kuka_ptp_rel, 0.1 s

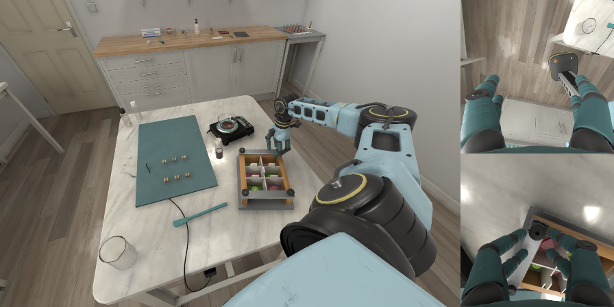R joints 33 84 -50 74 -91 73 8, 394 -592 96, 0 0 -100, -94 34 0, 31, tips 19 -24 131, 19 24 131, -19 23 131, -19 -23 131. L joints 169 69 -135 103 120 -115 109, 359 370 475, 0 0 -100, -19 -98 0, 112, tips 19 66 131, 19 -66 131, -19 -66 131, -19 66 131. Torso joints 813. Base. Head -43 46. Camera 112 -56 655, 51 -48 -71, -68 -73 0

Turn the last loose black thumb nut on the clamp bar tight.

R: PTP_REL {A1 -0.77, A2 0.94, A3 -0.12, A4 0.58, A5 1.01, A6 -0.81, A7 -12.05}
R: GRIP(30.7)
